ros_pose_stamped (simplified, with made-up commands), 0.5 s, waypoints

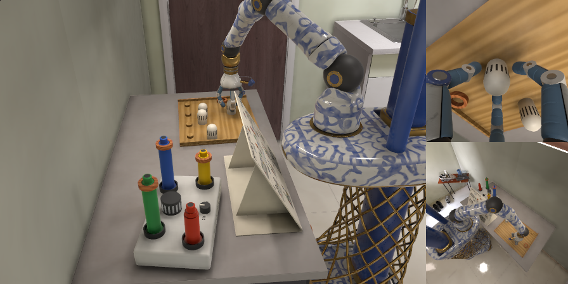R 345 -442 844, 0 0 -100, 85 53 0, 54, tips 0 -35 147, 30 18 147, -30 17 147. Base. Camera 494 1039 1552, -4 -86 -51, -100 6 -3
pose: {position: {x: 0.3447, y: -0.4423, z: 0.8440}, orientation: {x: -0.486, y: -0.874, z: 0.002, w: 0.000}}
gripper: {position: 0.0540}
thumb: {thumb_x: 0.0000, thumb_y: -0.0353, thumb_z: 0.1467}
index: {index_x: 0.0303, index_y: 0.0175, index_z: 0.1465}
middle: {middle_x: -0.0301, middle_y: 0.0175, middle_z: 0.1467}
base: {forward: 0.0000, left: 0.0000, turn_left: 0.000}

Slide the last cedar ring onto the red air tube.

pose: {position: {x: 0.3446, y: -0.4430, z: 0.8645}, orientation: {x: -0.486, y: -0.874, z: 0.002, w: 0.000}}
gripper: {position: 0.0564}
thumb: {thumb_x: 0.0000, thumb_y: -0.0359, thumb_z: 0.1467}
index: {index_x: 0.0316, index_y: 0.0180, index_z: 0.1464}
middle: {middle_x: -0.0314, middle_y: 0.0180, middle_z: 0.1467}
base: {forward: 0.0001, left: -0.0001, turn_left: 0.000}
